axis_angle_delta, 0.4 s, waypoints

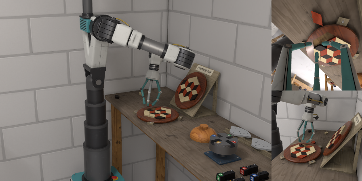R 313 -64 856, -20 -10 -97, 44 -90 0, 43, tips 0 -28 199, 25 14 199, -24 14 199. Base. Camera -618 -1912 1596, 40 87 -30, 91 -42 0

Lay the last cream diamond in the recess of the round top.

position: 5.1 15.1 0.1; rotation: 0.01 -0.25 -0.97 23.1; gripper: 4.3; thumb: 0.0 0.0 0.0; index: -0.1 0.1 0.0; middle: 0.0 0.0 0.0
base: 0.0 0.0 0.0
